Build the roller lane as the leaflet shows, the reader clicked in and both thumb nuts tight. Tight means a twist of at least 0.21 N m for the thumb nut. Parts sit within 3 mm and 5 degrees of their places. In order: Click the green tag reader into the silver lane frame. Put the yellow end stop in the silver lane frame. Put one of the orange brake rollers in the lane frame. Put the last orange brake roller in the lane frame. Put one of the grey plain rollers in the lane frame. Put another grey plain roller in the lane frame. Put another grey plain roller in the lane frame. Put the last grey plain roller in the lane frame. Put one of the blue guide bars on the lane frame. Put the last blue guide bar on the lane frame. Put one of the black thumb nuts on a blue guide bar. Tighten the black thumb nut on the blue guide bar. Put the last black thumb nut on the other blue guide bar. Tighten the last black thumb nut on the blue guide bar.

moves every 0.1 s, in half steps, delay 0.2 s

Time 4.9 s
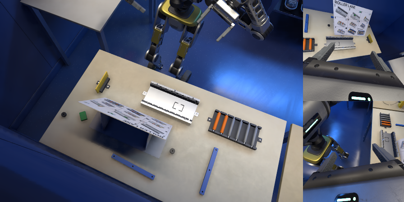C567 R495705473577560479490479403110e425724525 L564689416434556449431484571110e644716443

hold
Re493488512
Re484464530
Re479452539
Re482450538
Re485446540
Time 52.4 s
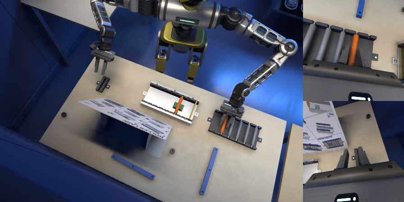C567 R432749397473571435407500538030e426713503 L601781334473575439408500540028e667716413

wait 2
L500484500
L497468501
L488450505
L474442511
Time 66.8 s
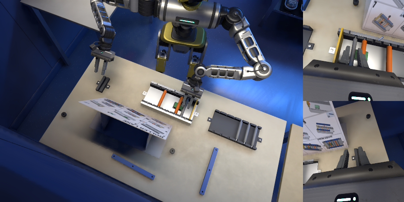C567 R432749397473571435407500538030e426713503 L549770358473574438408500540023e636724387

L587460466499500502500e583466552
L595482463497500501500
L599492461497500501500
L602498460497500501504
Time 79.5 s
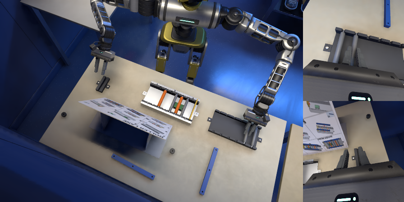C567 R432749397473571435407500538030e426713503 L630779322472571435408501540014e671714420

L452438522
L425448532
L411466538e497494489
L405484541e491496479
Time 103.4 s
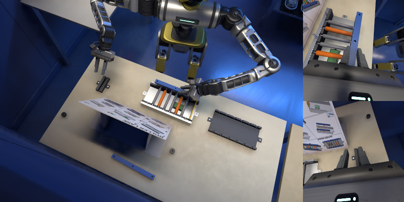C567 R432749397473571435407500538030e426713503 L542766381435570529540500591021e645722392

L500502500
L500506500
L500510500
L500510500
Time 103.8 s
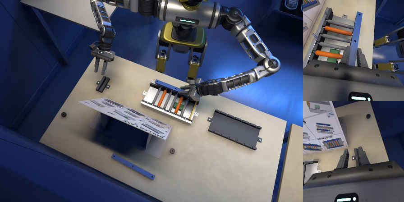C567 R432749397473571435407500538030e426713503 L542767381435570529540500591021e645722392

L500510500
L500510500
L500512500
L500512500
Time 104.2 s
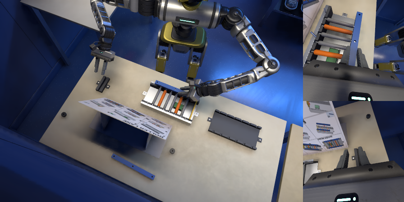C567 R432749397473571435407500538030e426713503 L542769381435570529540500591021e644723392

L500510500
L500510500
L500510500
L500510500
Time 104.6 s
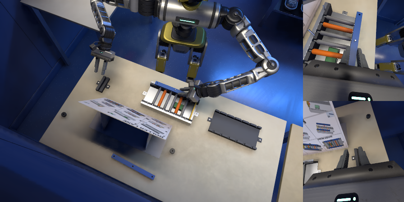C567 R432749397473571435407500538030e426713503 L542771380435570529540500591021e644724392

L500510500
L500508500
hold
L500500500
hold
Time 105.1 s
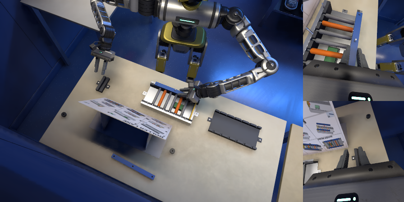C567 R432749397473571434407500538030e426713503 L542773380435570529540500591021e644725392

hold
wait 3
L500500500500500500514
L500500500500500500511
hold
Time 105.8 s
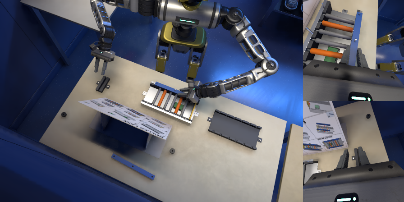C567 R432749397473571435407500538030e426713503 L542773380435570529540500591021e644725392

hold
hold
hold
L501480498
L507460495
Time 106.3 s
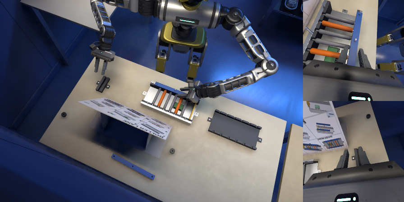C567 R432749397473571434407500538030e426713503 L542773380435570529540500591032e644725392

L532456479501496498500
L558462461501492498500
L577476446498486499500
L584490441499480497503
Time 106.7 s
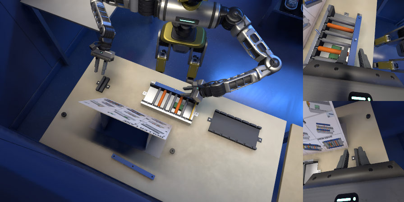C567 R432749397473571434407500538030e426713503 L547765377435571527538500592032e646722393

L586500438501476498500
L587504436501476498500
L589506437499476497500
L586506438499476497500
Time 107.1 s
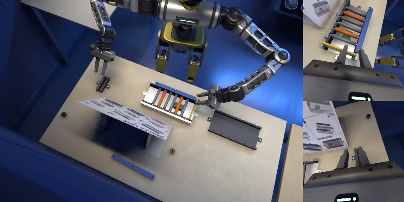C567 R432749397473571434407500538030e426713503 L563763366432571518526500597035e657719401

L586504438501476498500e522484523
L588506439501476498503e515486515
L589504437499476497500
L589506437499476497500
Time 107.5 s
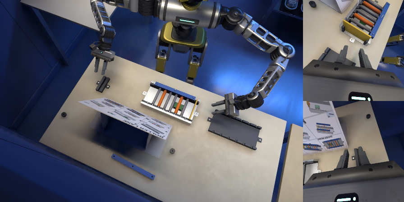C567 R432749397473571434407500538030e426713503 L586764350431572504505499600035e662717407

L587506436499474497500
L586506438500476496500
L589504437500476496500
L589504437499476497504
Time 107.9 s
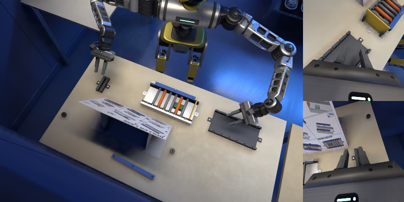C567 R432749397473571434407500538030e426713503 L603765337433573493488499599038e664716409

L585504440499476497500
L578504445499478497500
L562502457499482497500
L543502471499488497500
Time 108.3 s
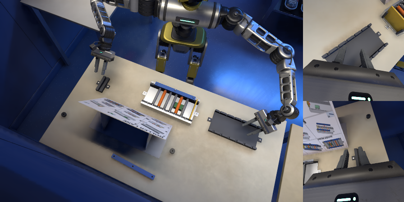C567 R432749397473571434407500538030e426713503 L625766322437575479468499595042e662717406

L522502485
L506502494500498500500
hold
hold
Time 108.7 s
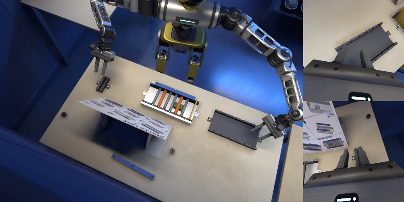C567 R432749397473571435407500538030e426713503 L633767317439575475462500592042e658718402

B500500499
B504500490
B509500473
R498502499 L495500497 B515499456
R497502501 B519499445
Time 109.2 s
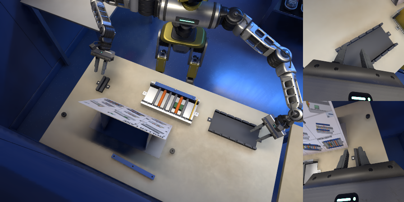C567 R432749398473571435408500538030e427713503 L632767316439575475462500592042e657718400

B521499441
B520499444
B516499453
B511500467
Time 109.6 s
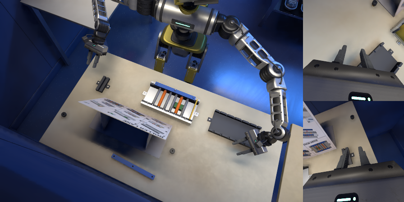C567 R418749411462571440415500553030e430713516 L602767298436575485477500597042e642718377

B504500485
R503498499 L506500501
B500500500
B501500497
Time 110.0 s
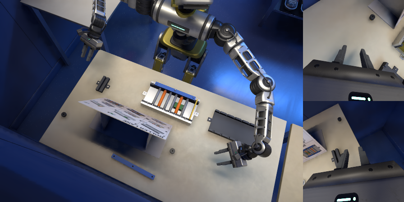C567 R411749420456571444421500562030e434713524 L581767288435576492488500599042e629718363

B502500495
B503500494
R500500500 B503500492
B503500490
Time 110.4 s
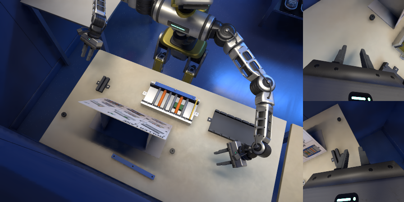C567 R410749421456571445422500562030e434713524 L581767288435575492488500599042e629718363

B504500489
B504500489
B504500488
B505500486
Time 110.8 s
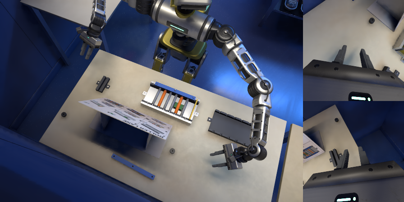C567 R409749424454571446423500564030e435713526 L575767286435575494491500600042e625718359

B505500485
B505500485
B505500484
B506500483
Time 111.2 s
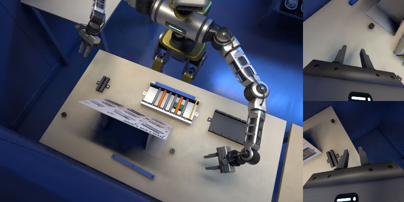C567 R406749428452571448426500567030e437713529 L566767283434575497495500600042e620718354

B506500483
B506500483
B506500483
B506500483
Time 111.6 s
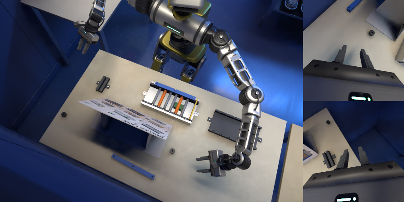C567 R403749433450571450430500571030e439713532 L556767280434575500501500600042e613718349

B506500483
B506500483
B506499484
B505499484
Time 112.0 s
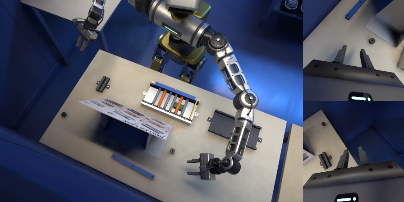C567 R401749438447571453433500574030e441713535 L546767278434575504505500600042e605718343

B505500485
B505500486
B505500487
B504500487
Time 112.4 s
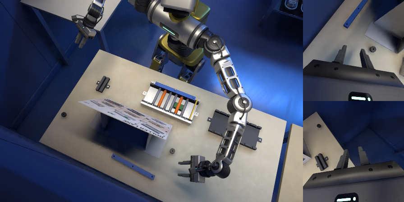C567 R398749444445571456437500578030e444713539 L534767276435575507511500599042e598718338

B504500488
B503500490
B503500491
B503500492
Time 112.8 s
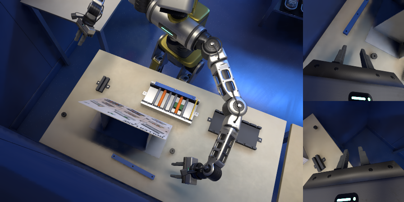C567 R396749448443571458441500580030e446713541 L526767275435575510515500599042e592718335

B502500493
B502500495
B501500497
hold
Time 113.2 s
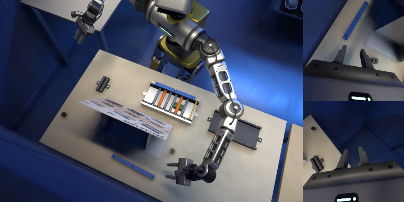C567 R396749450442571459442500582030e447713542 L521767275435575511517500599042e588718333

hold
hold
hold
hold
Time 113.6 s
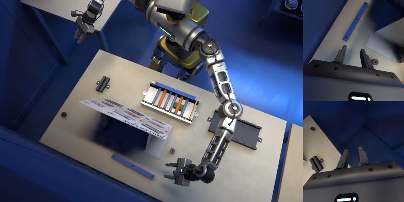C567 R395749451442571460443500582030e448713543 L519767275435575512518500598042e587718332

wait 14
L478506502
L454512505501498503503
L428518506502496505500
L413520505501496507500
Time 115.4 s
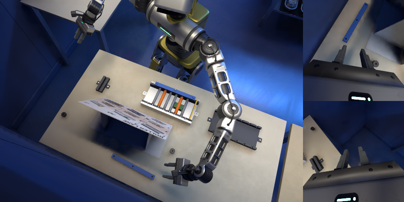C567 R395749451442571460443500582030e448713543 L518767275435575512518500598042e586718332

L405524507501496507500
L407526508500496504500
L421534507500498504500
L438540505
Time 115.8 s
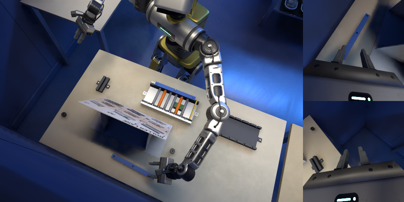C567 R395749451442571460443500582030e448713543 L500772276431572511515500599045e575722331

L461538504
L480530503
L494516499
hold
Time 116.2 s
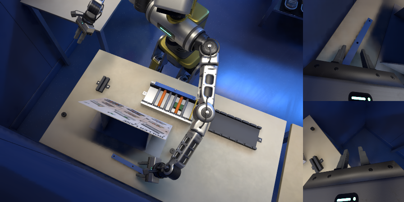C567 R395749451442571460443500582030e448713543 L485780278430571510514500599045e561726332

hold
L500500500
L500500500500498500485
hold
hold
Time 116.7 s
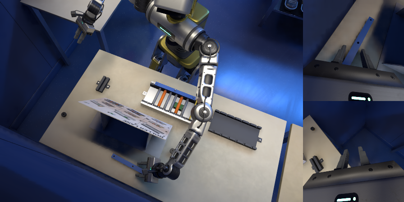C567 R395749451442571460443500582030e448713543 L485782278430571510514500599045e558727333

hold
L500500500500500500496
hold
hold
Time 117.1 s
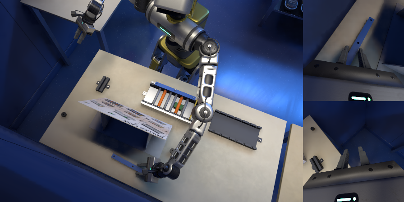C567 R395749451442571460443500582030e448713543 L485782278430571510513500599030e559727333

hold
L500500500500500500490
L500500500500500500490
L500500500500500500490
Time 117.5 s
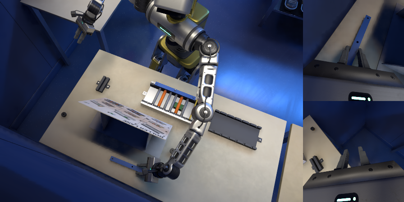C567 R395749451442571460443500582030e448713543 L484782278430571510513500599022e559727333

L500500500500500500490
L500500500500500500490
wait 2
L503486499
L510468499
L530452500
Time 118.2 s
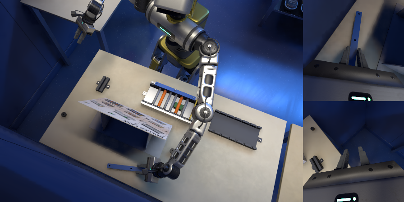C567 R395749451442571460443500582030e448713543 L485782278430571510513500599021e559727333

L552448505
L578456508
L595468509
L603476511
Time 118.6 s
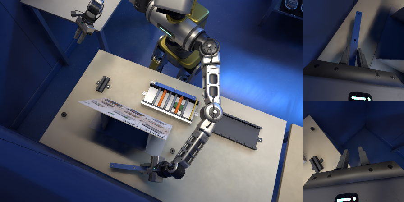C567 R395749451442571460443500582030e448713543 L491773278430571509513500599021e571723331

L607482513500500500500
L607484513
L606484515502500501500
L605486516502498501500
